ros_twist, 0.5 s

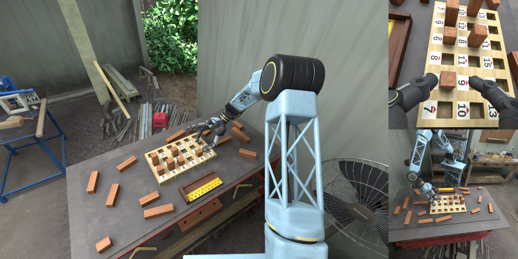R 711 147 126, -27 63 -73, 86 50 11, 49, tips 0 -37 176, 30 117 163, 0 35 178, -30 118 163. Base. Camera 24 201 823, 76 -1 -65, -2 -100 0

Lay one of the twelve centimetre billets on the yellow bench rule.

twist: {linear: {x: 0.197, y: 0.042, z: 0.012}, angular: {x: -0.82, y: -0.40, z: -0.02}}
gripper: {position: 0.050}
thumb: {thumb_x: 0.000, thumb_y: 0.000, thumb_z: 0.000}
index: {index_x: 0.000, index_y: 0.006, index_z: -0.005}
middle: {middle_x: 0.000, middle_y: 0.000, middle_z: 0.000}
ring: {ring_x: 0.000, ring_y: 0.002, ring_z: -0.002}
cmd_vel: {linear: {x: 0.000, y: 0.000}, angular: {z: 0.000}}
